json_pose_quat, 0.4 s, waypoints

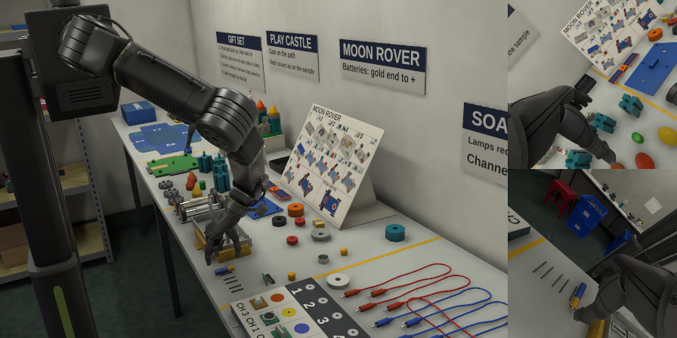R 278 -218 845, 0 0 -100, -100 0 0, 41, tips 12 3 105, 13 76 105, 5 36 62, -8 34 55, -18 33 50. L 410 357 962, 0 0 -100, -98 18 0, 81, tips 13 10 103, 18 -89 104, 3 -90 105, -11 -90 102, -24 -88 86. Base. Camera 10 -1221 1451, 33 88 -35, 92 -38 -9
{"right": {"position": [0.278, -0.218, 0.845], "rotation": [0.001, 0.707, -0.707, 0.000], "gripper": 0.041, "thumb": [0.012, 0.003, 0.105], "index": [0.013, 0.076, 0.105], "middle": [0.005, 0.036, 0.062], "ring": [-0.008, 0.034, 0.055], "little": [-0.018, 0.033, 0.050]}, "left": {"position": [0.410, 0.357, 0.962], "rotation": [0.003, 0.641, -0.768, 0.000], "gripper": 0.081, "thumb": [0.013, 0.010, 0.103], "index": [0.018, -0.089, 0.104], "middle": [0.003, -0.090, 0.105], "ring": [-0.011, -0.090, 0.102], "little": [-0.024, -0.088, 0.086]}, "base": [0.000, 0.000, 0.000]}

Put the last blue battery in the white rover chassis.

{"right": {"position": [0.279, -0.219, 0.819], "rotation": [0.000, 0.705, -0.709, 0.002], "gripper": 0.042, "thumb": [0.013, 0.003, 0.105], "index": [0.012, 0.076, 0.105]}, "left": {"position": [0.410, 0.358, 0.962], "rotation": [0.000, 0.643, -0.766, -0.001]}}
